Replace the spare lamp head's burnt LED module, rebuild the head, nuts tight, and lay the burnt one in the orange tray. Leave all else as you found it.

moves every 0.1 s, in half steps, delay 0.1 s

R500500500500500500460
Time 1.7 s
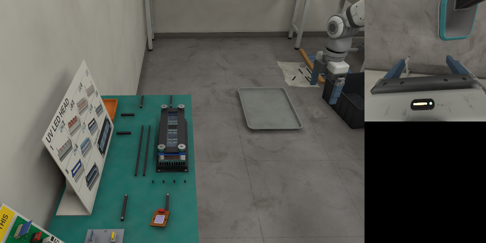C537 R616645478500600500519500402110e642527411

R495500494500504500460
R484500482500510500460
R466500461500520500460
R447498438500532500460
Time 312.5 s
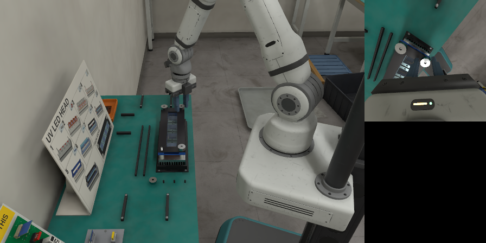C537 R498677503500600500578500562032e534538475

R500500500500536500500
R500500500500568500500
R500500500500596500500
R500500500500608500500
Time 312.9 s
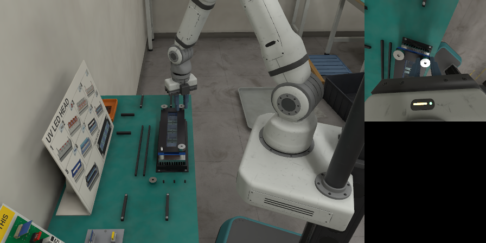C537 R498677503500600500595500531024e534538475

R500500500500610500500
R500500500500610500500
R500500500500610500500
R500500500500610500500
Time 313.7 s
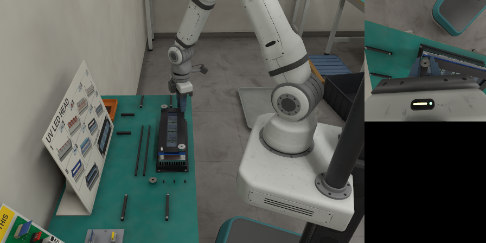C537 R498677503500600500536500407024e534538475

R498500501500610500500
R498500501500610500500
R498500501500612500500
R498500501500612500500
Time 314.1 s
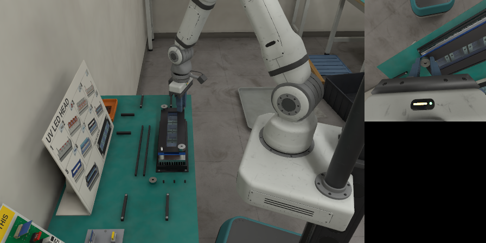C537 R498677503500600500449500414024e534538475

R498500501500610500500
R500500503502610499500
R500500503502610499500
R500500503502610499500
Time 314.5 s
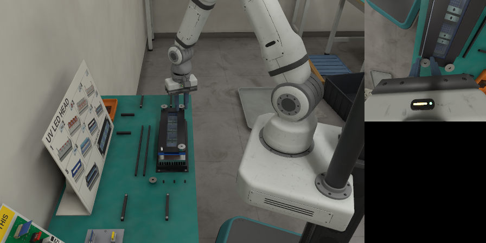C537 R498677503500600500402500478024e534538475

R500500503502612499500
R500500503502610499500
R501500502502608499500
R501500502502604499500
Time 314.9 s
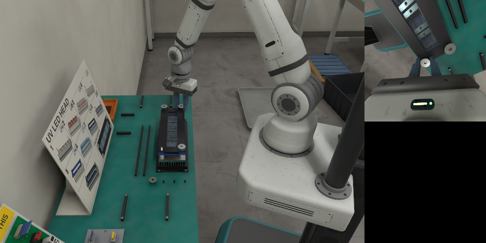C537 R498677503500600500411500546024e534538475

R501500502500598500500
R500500500501590502500
R500500500500580500500
R498500501500566500500
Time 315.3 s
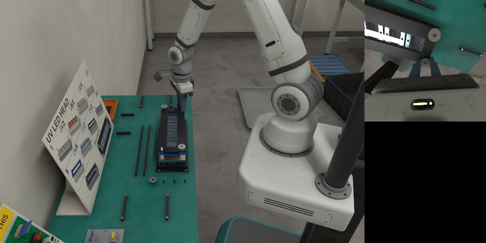C537 R498677503500600500470500595023e534538475

R498500501500550500500
R498500501500530500500
hold
hold
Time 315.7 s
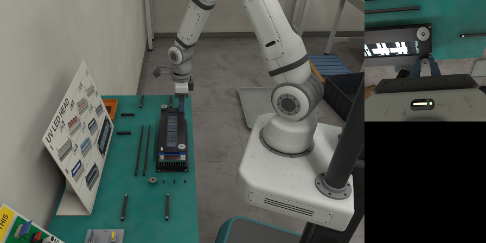C537 R498677503500600500498500600023e534538475

R500498500500504500515
hold
R500496500
R500494500
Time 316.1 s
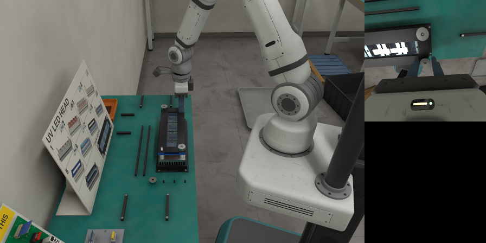C537 R498677503500600500499500600037e534538475

R500486500
R500478500500498500500
R500474500500492500500
R500474500500482500500
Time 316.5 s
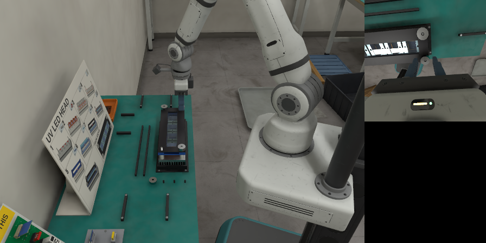C537 R498673503500600500498500600038e536536474

R497484490500462500500
R492494475500444500500
R484500448500430500500
R476500426500420500500
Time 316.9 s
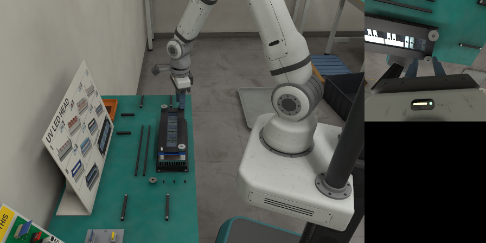C537 R497671500500600500467500595038e537534471

R469500403500416500500
R463500387500414500500
R459498379498414501500
R461498378498414501500
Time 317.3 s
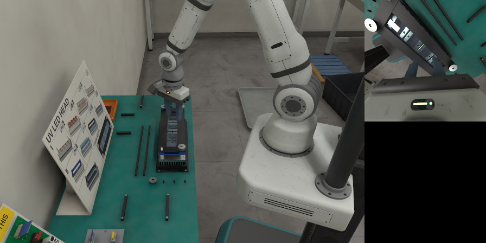C537 R490671478500600501418500558038e534533461

R461500378498414501500
R460500376500414500500
R460500376499416498500
R461500381497416500500
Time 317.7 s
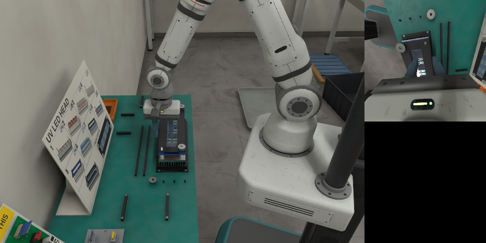C537 R483671456500600501400500506038e530532447

R465500395497414500500
R473500413498414501500
R481508438498414501500
R486522462497414500500
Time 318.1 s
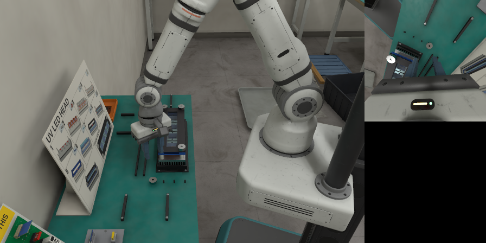C537 R476671432499600501420500439038e527534436

R494542484499414498500
R498560494500416500500
R499568498500424500500
R500566500500436500500
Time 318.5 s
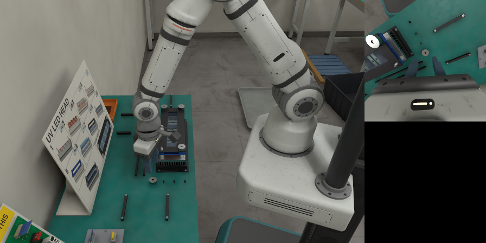C537 R475681428500600500471500404038e519539433

R501548502498454501500
R501528502498472501500
R500512500500488500500
R500504500500496500500
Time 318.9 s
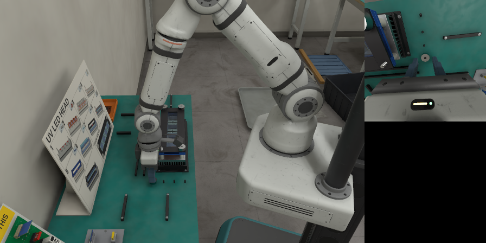C537 R475689429500600500499500400038e511546433

hold
hold
R500500500
hold
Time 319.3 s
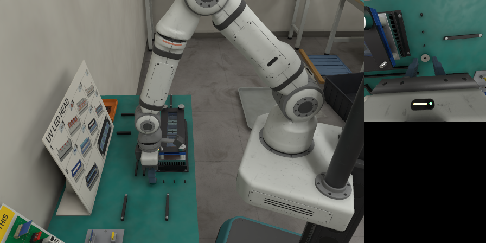C537 R475690429500600500501500400038e511546432

hold
hold
R500506500
R500516500
R500524500
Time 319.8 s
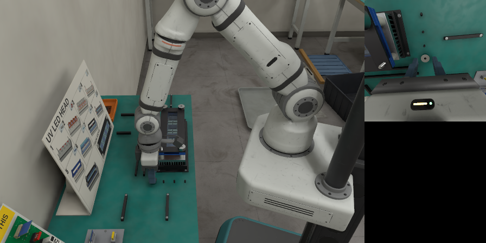C537 R475691429500600500501500400038e510547432

R499528498
R500524500
R500516500
R500508500
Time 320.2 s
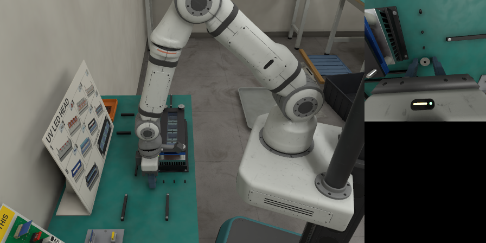C537 R474696428500600500501500400038e507550432

hold
R500500500
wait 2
R503500500500500500462
hold
R500500500
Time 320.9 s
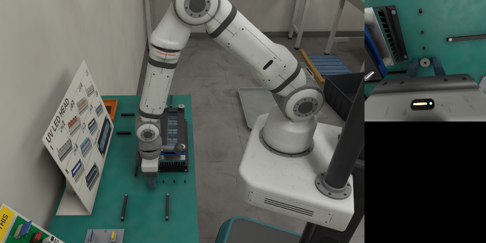C537 R475697428500600500501500400038e506551432

hold
hold
hold
R500494500
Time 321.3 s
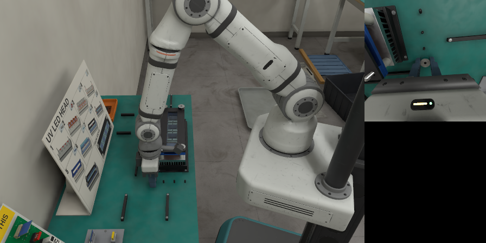C537 R475697428500600500501500400024e506551432

R500486500
R500468500
R500446500
R500424500500492500500
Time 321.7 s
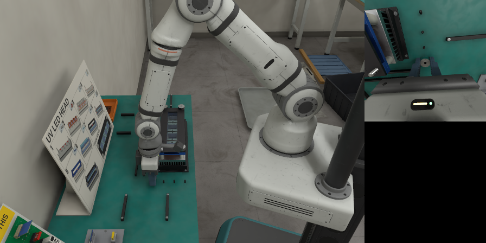C537 R474694428500600500501500400024e508549432

R500406500500476500500
R501402502500450500500
R502410506502418499500
R503432510502396499500
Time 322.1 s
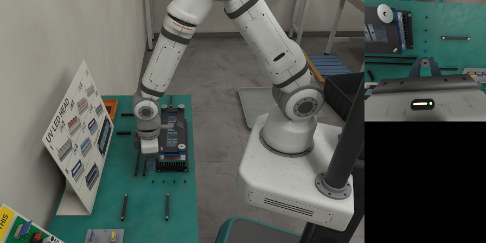C537 R474678428499600500513500401024e522537433

R505454515500386500500
R508476522500382500500
R513490528500380500500
R516498534500380500500
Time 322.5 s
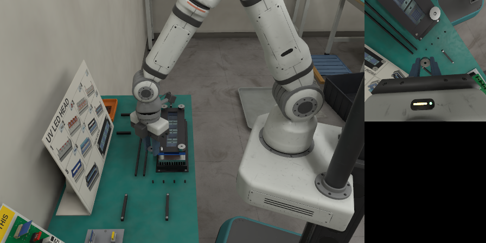C537 R476665432499600500584500446024e531532436

R517500538500382500500
R517500541500382500500
R516500537502380499500
R513500531502382499500
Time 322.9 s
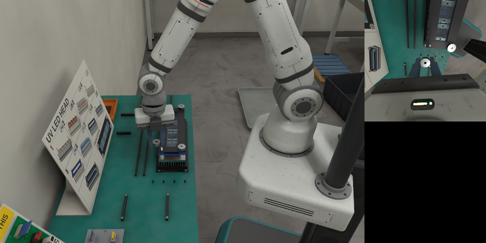C537 R479665439500600500596500529024e533531439

R511500525500386500500
R508500519500404500500
R505498512500434500500
R502500506500462500500
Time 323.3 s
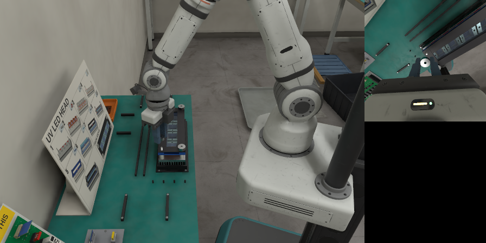C537 R482665445500600500546500589024e534530442

R500500503500484500500
hold
hold
hold
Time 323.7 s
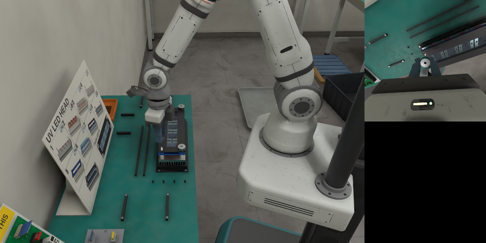C537 R482665446500600500530500596024e534530442

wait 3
R500510500
R500522500
R500536500500498500500
R500544503
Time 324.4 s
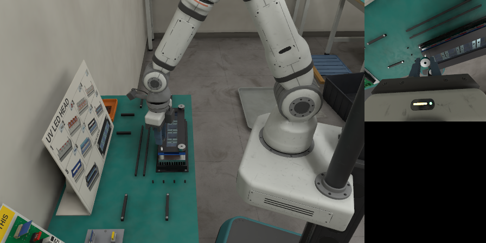C537 R481668446500600500530500595024e532531442

R500536503
R500522500
R502508499
hold
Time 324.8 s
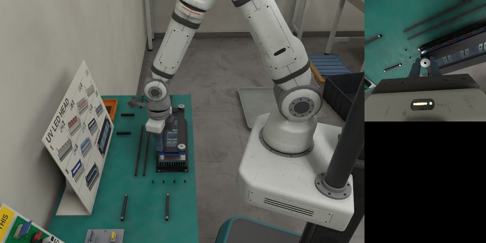C537 R482675446500600500529500596024e526535443

hold
R500500500
hold
R500504500
R500506500500504500500
R500506500500518500500
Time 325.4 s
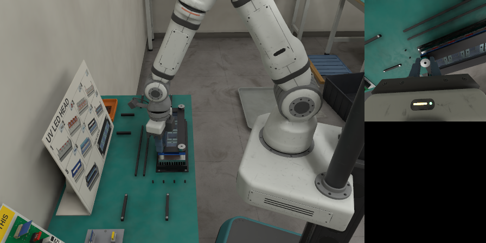C537 R482675446500600500529500596024e525535443

R500502500500538500500
R500500500500572500500
R500500500500604500500
R500500500500618500500
